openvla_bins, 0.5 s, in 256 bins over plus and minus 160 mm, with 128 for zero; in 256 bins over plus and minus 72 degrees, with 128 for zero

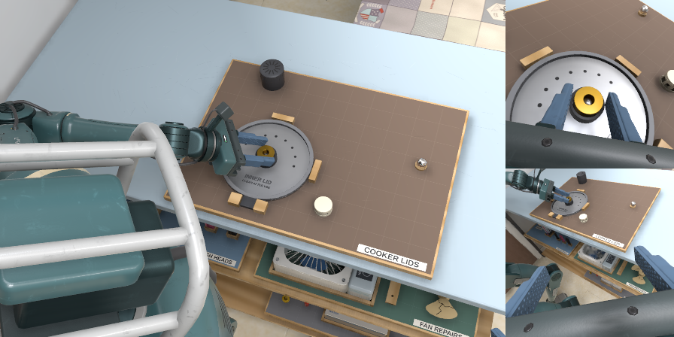R 268 245 712, -23 -41 88, 94 -34 9, 110. L 24 -36 1142, 84 8 53, 26 81 -52, 43. Base. Camera 1013, -10 -51 -85

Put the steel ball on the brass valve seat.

128 128 128 128 128 128 255 129 123 120 128 128 128 155 128 128 128
